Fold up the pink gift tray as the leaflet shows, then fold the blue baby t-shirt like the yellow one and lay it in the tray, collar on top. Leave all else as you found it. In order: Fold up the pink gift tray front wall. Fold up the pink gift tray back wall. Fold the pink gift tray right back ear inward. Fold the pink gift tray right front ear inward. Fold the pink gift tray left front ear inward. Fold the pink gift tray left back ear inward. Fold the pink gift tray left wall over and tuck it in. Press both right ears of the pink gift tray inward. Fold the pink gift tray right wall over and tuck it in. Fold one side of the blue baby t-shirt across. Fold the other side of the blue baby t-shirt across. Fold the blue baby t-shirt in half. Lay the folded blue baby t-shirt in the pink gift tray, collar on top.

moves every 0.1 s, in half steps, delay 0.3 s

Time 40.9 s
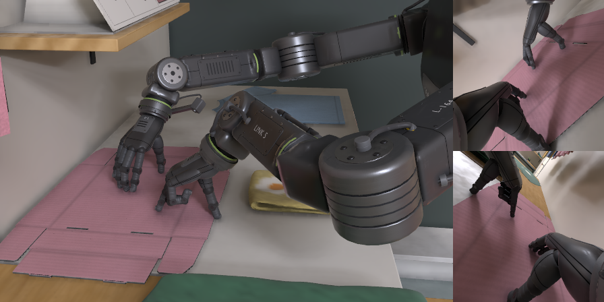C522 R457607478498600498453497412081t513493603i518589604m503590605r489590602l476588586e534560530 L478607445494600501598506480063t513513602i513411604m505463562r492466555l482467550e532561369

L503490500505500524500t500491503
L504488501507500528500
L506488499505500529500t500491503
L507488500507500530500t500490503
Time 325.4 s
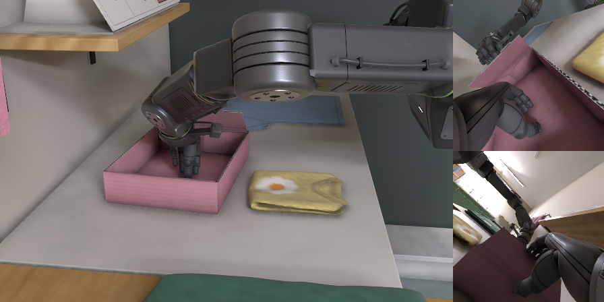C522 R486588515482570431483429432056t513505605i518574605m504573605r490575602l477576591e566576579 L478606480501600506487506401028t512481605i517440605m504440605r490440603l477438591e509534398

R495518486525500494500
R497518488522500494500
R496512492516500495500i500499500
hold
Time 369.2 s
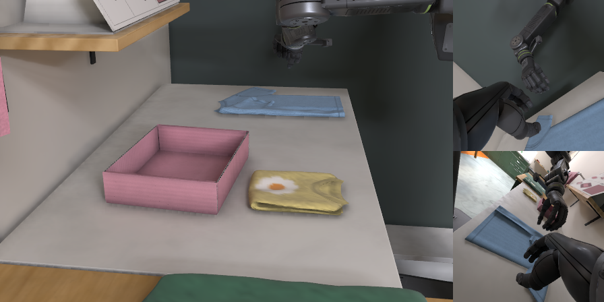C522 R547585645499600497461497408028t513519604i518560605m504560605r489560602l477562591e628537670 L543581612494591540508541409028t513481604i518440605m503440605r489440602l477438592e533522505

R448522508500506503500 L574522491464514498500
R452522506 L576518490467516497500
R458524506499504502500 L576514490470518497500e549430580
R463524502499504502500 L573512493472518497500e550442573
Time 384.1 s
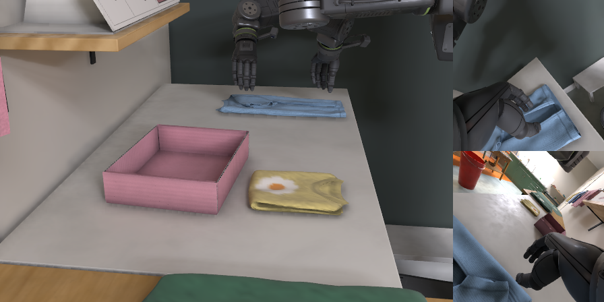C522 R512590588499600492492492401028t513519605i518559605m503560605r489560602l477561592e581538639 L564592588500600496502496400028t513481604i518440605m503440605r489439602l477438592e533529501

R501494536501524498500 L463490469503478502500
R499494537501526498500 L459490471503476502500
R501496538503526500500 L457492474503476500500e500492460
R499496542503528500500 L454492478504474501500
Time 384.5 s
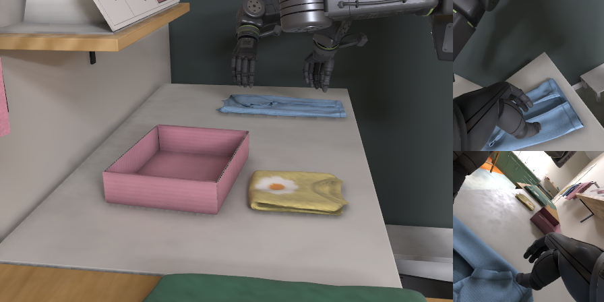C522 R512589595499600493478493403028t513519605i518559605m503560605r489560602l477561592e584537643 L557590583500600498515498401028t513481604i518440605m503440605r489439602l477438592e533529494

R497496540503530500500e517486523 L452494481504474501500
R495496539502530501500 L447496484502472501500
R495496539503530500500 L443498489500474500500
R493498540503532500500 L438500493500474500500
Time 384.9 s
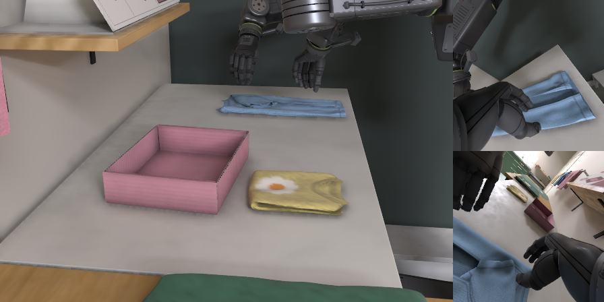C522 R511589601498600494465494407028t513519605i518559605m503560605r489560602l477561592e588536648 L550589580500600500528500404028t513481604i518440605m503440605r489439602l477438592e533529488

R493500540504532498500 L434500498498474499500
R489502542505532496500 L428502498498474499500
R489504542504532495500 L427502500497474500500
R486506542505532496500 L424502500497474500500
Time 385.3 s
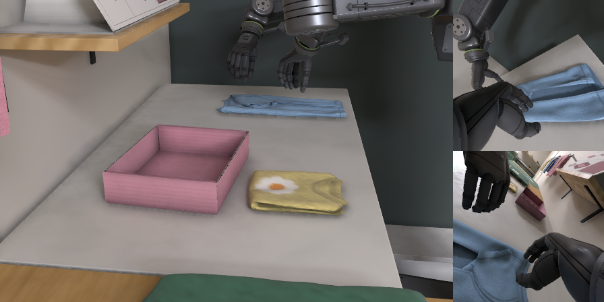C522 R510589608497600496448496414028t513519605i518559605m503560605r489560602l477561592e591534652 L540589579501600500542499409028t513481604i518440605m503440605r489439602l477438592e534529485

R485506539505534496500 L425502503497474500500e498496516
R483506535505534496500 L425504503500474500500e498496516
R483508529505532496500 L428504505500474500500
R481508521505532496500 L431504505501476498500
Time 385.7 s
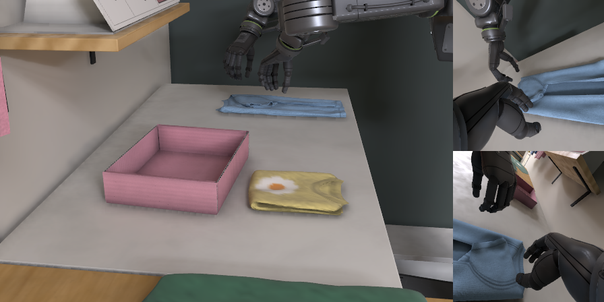C522 R507590615500600499433499426028t513519605i518559605m503560605r489560602l477561592e592532653 L527590579502600498555497417028t513481604i518440605m503440605r489439602l477438592e533529486

R482510514504530495500 L434506508501478496500
R483510509499530494500 L438508513502478494500
R484510505496528492500e483496482 L441510518503480492500
R485510503493528492500e479498481 L445512523506480492500
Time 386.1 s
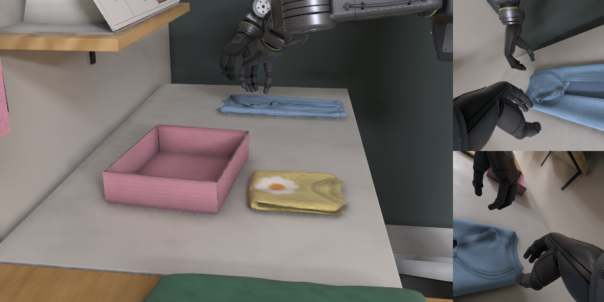C522 R504591619503600501421503439028t513519605i518559605m503560605r489560602l477561592e591531652 L515591580504600498566496425028t513481604i518440605m503440605r489439602l477438592e533529489

R486510502493526492500 L448514528506480492500
R487512500493524492500 L451514531506482492500
R487512500493524492500 L455514533506482492500
R487512500493522492500 L459516531505484494500
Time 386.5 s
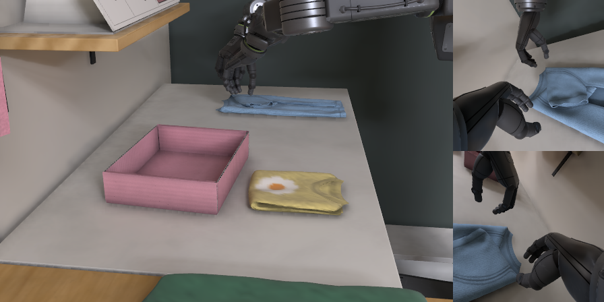C522 R501594620508600497411505454028t513519605i518559605m503560605r489560602l477561592e588530650 L505593585510600502575494434028t513481604i518440605m503440605r489439602l477438592e533531495

R488512499493522492500 L463516532505484494500
R490510500495520494500 L466514532505486494500
R493510500496518495500 L471514528504488495500
R497506498497512498500 L481510518502492497500
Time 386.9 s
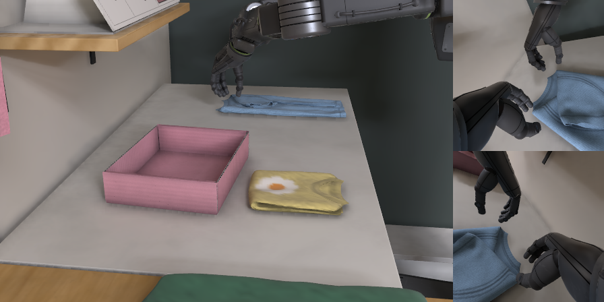C522 R499596620512599491406508466028t513519605i518559605m503560605r489560602l477561592e586531647 L497596591514599505581492441028t513481604i518440605m503440605r489439602l477438592e534534503

hold
hold
hold
hold
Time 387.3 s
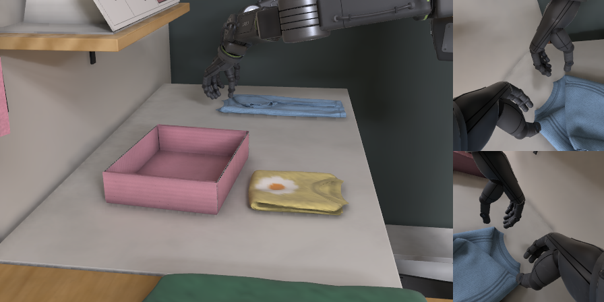C522 R498597620513599489405509472028t513519605i518559605m503560605r489560602l477561592e585532646 L494598594516598507583490445028t513481604i518440605m503440605r489439602l477438592e535536509

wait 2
R501504498 L500504500
R501510498 L500510500
R502518497 L500518500
R502522497 L502522501499500502500
R502524497503500500500 L500524503e505508516
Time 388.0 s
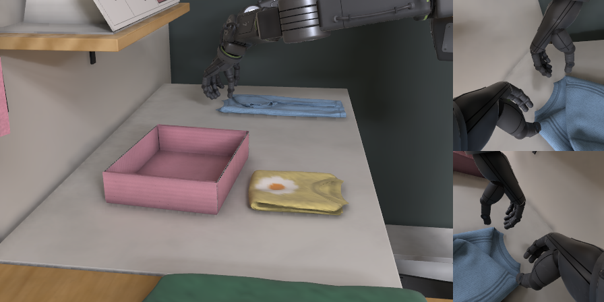C522 R498598620513599488404509472028t513519605i518559605m503560605r489560602l477561592e585533645 L494598594516598507583491445028t513481604i518440605m503440605r489439602l477438592e535537509

R502526497 L499524502
R502526497 L499526502
R502526497502500501500 L499524502
R502522497 L500522500499500502500
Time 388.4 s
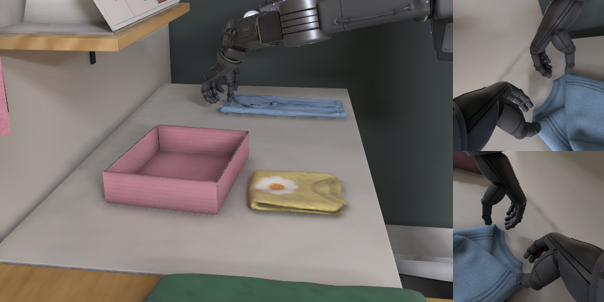C522 R497602620513599489404510472028t513519605i518559605m503560605r489560602l477561592e584535644 L493602595516599507583491445028t513481604i518440605m503440605r489439602l477438592e536538511

R502518497 L500520500
R502512497
hold
hold
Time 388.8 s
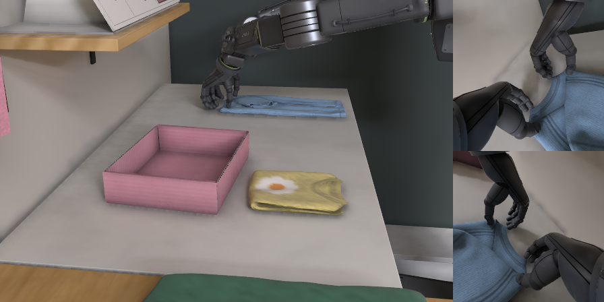C522 R497606620513599490404509472028t513519605i518559605m503560605r489560602l477561592e584537643 L493606595515599506583491445028t513481604i518440605m503440605r489439602l477438592e537540513

Rm500500501
hold
Rt500501500 Lt500499500
R504502498502500501500t500505500i500496500m500496501r500495500l500495500 L504504498500500500500t500495500i500504500m500504501r500505500l500505500
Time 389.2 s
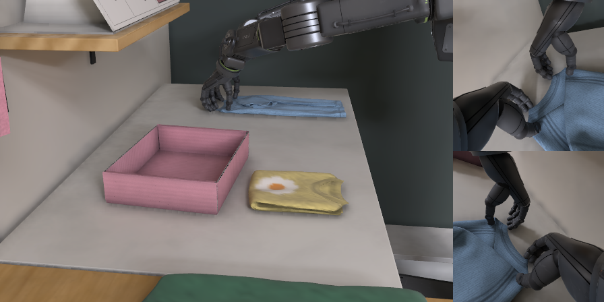C522 R497607620512599490404509472028t513519605i518559605m503559605r489560602l477561592e584538643 L493607595515599506583491445028t513481605i518440605m503441605r489439602l477438592e537541513

R506502499 L505504496500500503500
R510504500502498504500t500505500i500496500r500495500l500495500 L508504493t500495500i500504500r500505500l500505500
R512502501501500506500t500505500i500496500m500496500r500495500l500495500 L510504493501500506500t500495500i500504500m500504500r500505500l500505500
R512502501501500506500i500496500m500496500r500495500l500495500e507494510 L510504493501500506500t500495500i500504500m500505500r500505500l500505500
R512502501501500506500t500505500i500495500m500496500r500495500l500495500 L510504493501500506500t500495500i500504500r500505500l500506500
R512502501t499505500i500495500m500496500r500495500l500495500 L510504493t500495500i500505500m500505500r500505500l500506500
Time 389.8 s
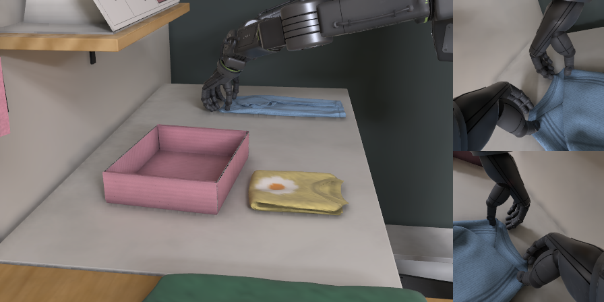C522 R498607620510599491404508472020t513523605i518555605m503555605r489555602l477556592e585538644 L493607595513599506583493445020t513477605i518445605m503445605r489445602l477443592e536541512

R512502501t500504500i500495500m500495500r500495500l500495500 L510504493t500495500i500505500m500505500r500505500l500506500
R510502503t500505500i500495500r500495500l500495500 L508506493t500496500i500505500m500505500r500505500l500506500
R509504502t500505500i500494500m500495500r500494500l501495500 L508506493t499496500i500505500m500505500r500505500l500506500
R507504500t499504500i500494500m500495500r500494500l501495500 L506506495t499496500i500506500m500505500r500505500l500506500
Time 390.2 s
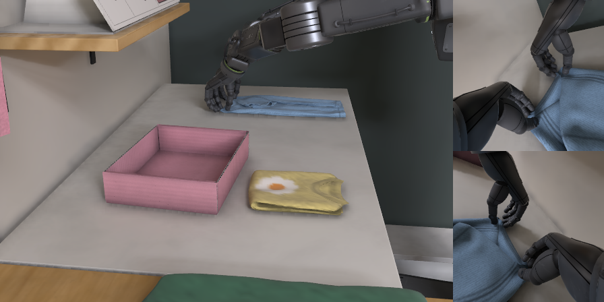C522 R499607620508599491404505472008t513529605i518550606m503550605r489548602l476549592e586536646 L495607594510599507583495445007t513470604i518450605m503451605r489452602l477451592e536540510

Rt499505500i499493499m500494500r500494500l500495500 Lt499496500i500507499m500506500r500505500l500506500
Rt499506500i499492498m500494500r500495500l500495500 Lt499495500i500508498m500506499r500505500
R503504500m500493499 Lt499494500i500508498m500507499r500504500
Rt500509497i499493498m501496498 Lt500490497i499507498m500505498
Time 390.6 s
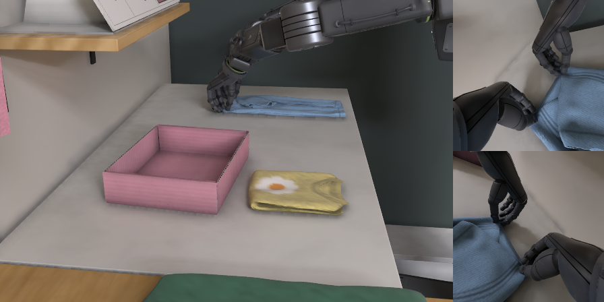C522 R500607621507599491404505472000t514533605i518546607m503545606r489541603l477543592e587536647 L495607593510599507583495445000t514467605i518454606m503455606r489458602l476458592e536540509

Rt502525489i498487494m501492496 Lt502475488i498516493m501509495
Rt504539478i497479488m502488493 Lt504462477i497522488m502513492
R503504500t506541475i496477487m502486493 Lt505461474i497523487m502514492
Rt506533478i495480488 L502506497t505464476
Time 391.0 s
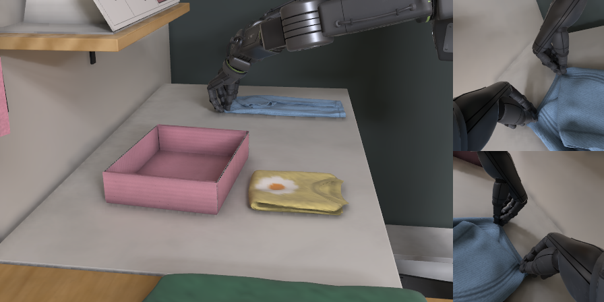C522 R500607621508599491404505472000t513536605i518541605m503542606r489538603l477540592e587536647 L496607593510599507583495445000t514464605i517458605m502457606r489461602l477461592e536540509

Rt506528481m502491495
Rt507523484m501495497
Li496523487
hold
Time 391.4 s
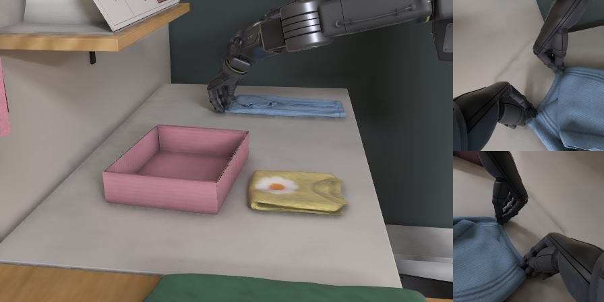C522 R501607621508599491404505472000t511552599i518538604m504534602r489538603l477540592e587536647 L495607593510599507583495445000t514461604i519457606m503457606r489461602l477461592e536540509

hold
Rt507523483
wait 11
R503494500500500503500 L504498498500500503500
R506486499 L507492498
R508478499501500506500 L508484496501500506500
R511472496501500506500 L509476494502500507500t505466477
R511470496501500508500 L511472496502500507500t504475484i497519490m502512493
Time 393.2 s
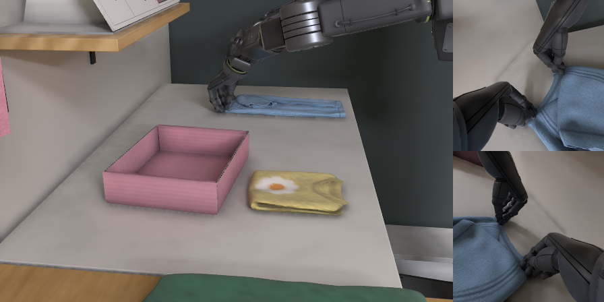C522 R501606621507599491404504472000t511552599i518538604m504534602r489538603l477540592e588535648 L496606593509599507583496445000t513458603i519457606m503457606r489461602l477461592e536540509

R511470496 L510470497502500507500t503482491i497514493m501510495
R510474497501500506500 L510472497501500506500t502487494i498512495m502508496
R508478496501500506500 L507476498501500506500
R505484496 L507484498
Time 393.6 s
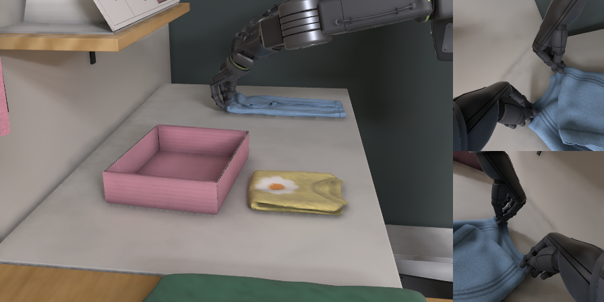C522 R502602621502600492404500472000t511552599i518538604m504534602r489538603l477540592e590532651 L497602593505600508583500445000t512458603i519458605m501458606r489461602l477461592e535538506

hold
Rt502484505i500504502m499508503r500504500l500504500
Ri500505502
Rt501484504
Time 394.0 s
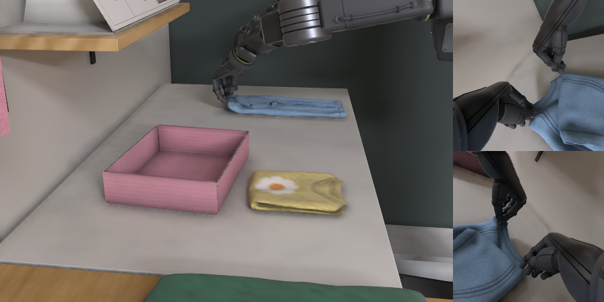C522 R503599620500600492404498472000t511552599i518538604m504534602r489538603l477540592e591530653 L498600593503600508583502445000t513458603i519456606m503457607r489461602l477461592e535537505

Rt500488504i500501500m499508503
Ri501501499
Rt500491505i501501499
Rt500492505i501502499
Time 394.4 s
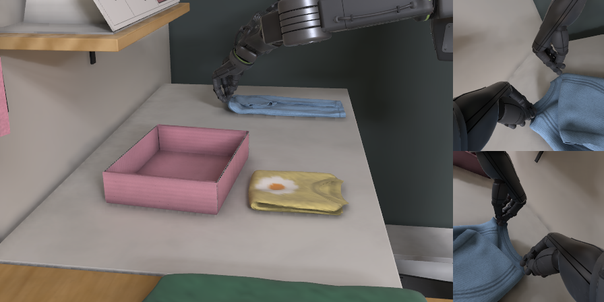C522 R503599620500600492404498472000t511548599i518540605m504533600r489542603l477544592e591530653 L498600593503600508583502445000t513458603i519456606m503457607r489461602l477461592e535537505

Rt499491504i501502500m498508503
hold
Rt498487504i501503502m498507503
Rt498490503i501501501m499506503
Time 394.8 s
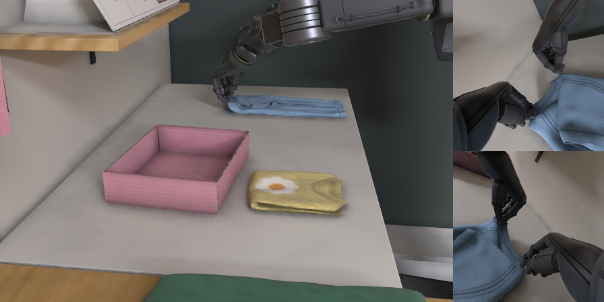C522 R503599620500600492404498472000t512549601i519540603m504536601r489542603l477544592e591530653 L498600593503600508583502445000t513458603i519456606m503457607r489461602l477461592e535537505

Ri502501501m498505502
R503498500500496500500t498488503i501503501m499508503r500503500l500502500
R504498501502490501500t497480505i502511503m498514504r500509500l499507501
R506498502500484503500t497474504i501519502m498518503r499514500l500514500
R506498502500478503500t497472504i502519501m498517502r500511500l500513500
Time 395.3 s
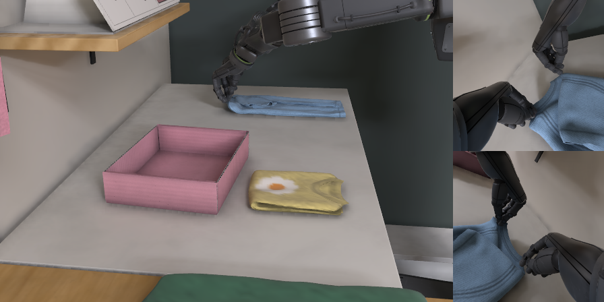C522 R503599620500600492404498471000t512547600i520540603m503537601r489542603l477544592e591531653 L498600593503600508583502445000t513458603i519456606m503457607r489461602l477461592e535537505

R506498502500476503500i500512500m500513501r501508500
R506498502500474503500t501492500i499505500m501507501r501505500l500505500
R506498502502472504500i498501500l500503500
R506498502502472504500i498500500m501501501
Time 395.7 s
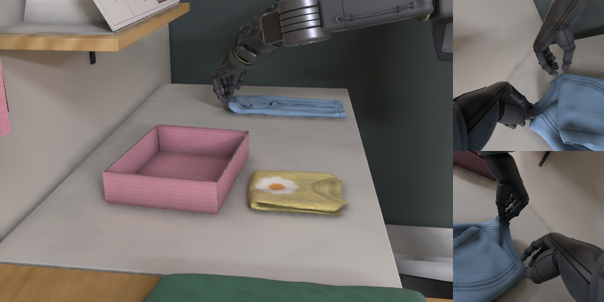C522 R503599621500600492408497461023t509521604i522558605m501556603r489556602l477558592e592533653 L498600593503600508583502445000t513458603i519456606m503457607r489461602l477461592e535537505

R506498502502470504500t501500500i498500500
R506498499502468504500
R506500499502468504500t501501500i499499500e490514487
R506500499502468504500
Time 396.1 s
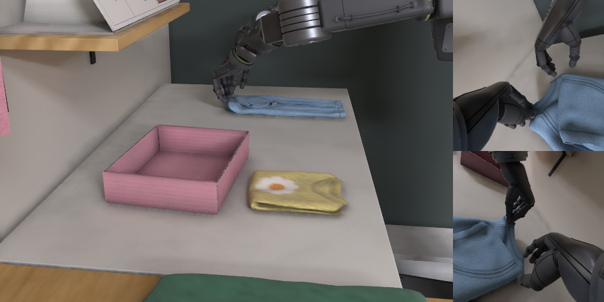C522 R504599622499600493416496447028t511519604i519560605m503560605r490559603l477561592e593536653 L498600593503600508583502445000t513458603i519456606m503457607r489461602l477461592e535537505

R507500500502468504500t502501500i499499500m501499500
R507502500502468504500
R506506499501468506500
R506512499501470506500
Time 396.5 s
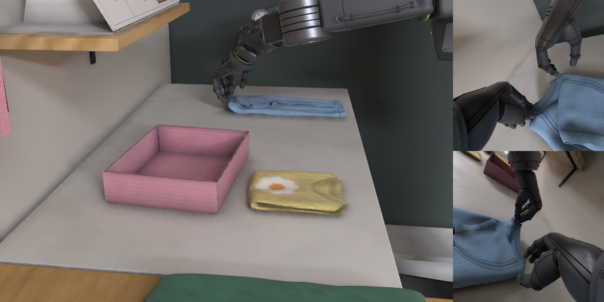C522 R504600622498600494425495434027t511520604i519559605m503560605r490559603l477561592e592538651 L498600593503600508583502445000t513458603i519456606m503457607r489461602l477461592e535537505

R506514499502472504500
R505516496500476503500 L501498498
R504518498500482503500
R504520498502488501500
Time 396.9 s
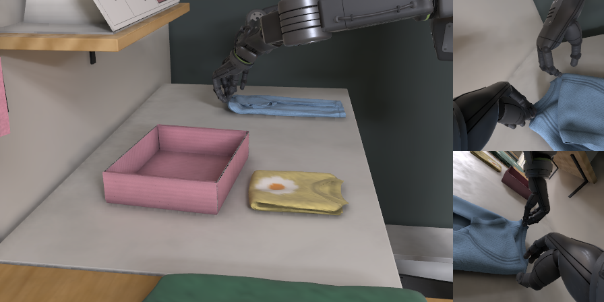C522 R505601622496600494440493420026t513520604i518559605m504559605r490559603l477561592e590541649 L498600593503600508583502445000t513458603i519456606m503457607r489461602l477461592e535537505

R504522498500492500500
R503522500500494500500
R501518498
hold
